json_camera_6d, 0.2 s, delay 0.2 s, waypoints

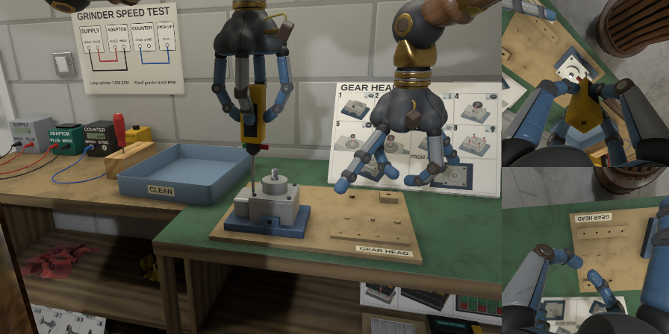R 290 27 696, 4 94 33, -43 -28 86, 19, tips 0 -19 163, 146 0 157, 0 19 163, -146 0 157. L 4 -103 685, 3 94 33, -26 33 -91, 35, tips 0 27 178, 27 0 178, 0 -28 178, -27 0 178. Base. Camera 1251, -4 -94 -33
{"right": {"position": [0.290, 0.027, 0.696], "rotation": [-0.903, 0.172, -0.395, -0.429, -0.285, 0.857], "gripper": 0.019, "thumb": [0.000, -0.019, 0.163], "index": [0.146, 0.000, 0.157], "middle": [0.000, 0.019, 0.163], "ring": [-0.146, 0.000, 0.157]}, "left": {"position": [0.004, -0.103, 0.685], "rotation": [0.966, 0.054, -0.255, -0.258, 0.328, -0.909], "gripper": 0.035, "thumb": [0.000, 0.027, 0.178], "index": [0.027, 0.000, 0.178], "middle": [0.000, -0.028, 0.178], "ring": [-0.027, 0.000, 0.178]}, "base": [0.000, 0.000, 0.000]}

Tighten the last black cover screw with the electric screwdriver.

{"right": {"position": [0.290, 0.027, 0.696], "rotation": [-0.905, 0.171, -0.390, -0.424, -0.284, 0.860], "gripper": 0.019, "thumb": [0.000, -0.019, 0.163], "index": [0.146, 0.000, 0.157], "middle": [0.000, 0.019, 0.163], "ring": [-0.146, 0.000, 0.157]}, "left": {"position": [0.005, -0.100, 0.685], "rotation": [0.967, 0.055, -0.248, -0.252, 0.332, -0.909], "gripper": 0.021, "thumb": [-0.001, 0.008, 0.168], "index": [-0.002, -0.001, 0.161], "middle": [0.000, -0.001, 0.163], "ring": [0.002, -0.001, 0.161]}, "base": [0.000, 0.000, 0.001]}
